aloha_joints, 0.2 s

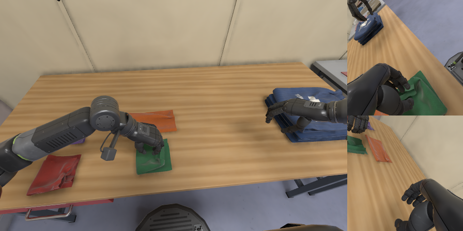R joints 87 105 -93 117 118 -43 -43, 349 -400 972, 14 12 -98, 75 64 18, 41, tips 14 19 124, 21 75 125, 4 75 126, -13 76 122, -28 78 109. L joints 59 40 -67 121 77 -72 -17, 329 52 898, 0 9 -100, 0 100 9, 19, tips 15 -30 124, 21 -63 125, 4 -65 125, -13 -65 121, -28 -67 109. Torso joints 303. Base. Head -6 49. Camera 84 -10 1389, 63 -7 -77, -10 -99 0
[1.022, 0.698, -1.175, 2.116, 1.346, -1.255, -0.292, 0.20, 0.015, -0.030, 0.124, 0.021, -0.063, 0.125, 0.004, -0.065, 0.125, -0.013, -0.065, 0.121, -0.028, -0.067, 0.109, 1.515, 1.824, -1.624, 2.043, 2.056, -0.742, -0.750, 0.43, 0.014, 0.019, 0.124, 0.021, 0.075, 0.125, 0.004, 0.075, 0.126, -0.013, 0.076, 0.122, -0.028, 0.078, 0.109, 0.303, 0.000, 0.000, 0.000, -0.100, 0.849]

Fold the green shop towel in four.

[1.056, 0.704, -1.216, 2.082, 1.331, -1.345, -0.304, 0.13, 0.015, -0.034, 0.124, 0.021, -0.059, 0.125, 0.004, -0.060, 0.125, -0.013, -0.060, 0.121, -0.027, -0.061, 0.109, 1.515, 1.824, -1.624, 2.042, 2.056, -0.743, -0.750, 0.43, 0.015, 0.019, 0.124, 0.021, 0.074, 0.125, 0.004, 0.075, 0.126, -0.013, 0.075, 0.122, -0.028, 0.077, 0.109, 0.303, 0.000, 0.000, 0.000, -0.100, 0.848]
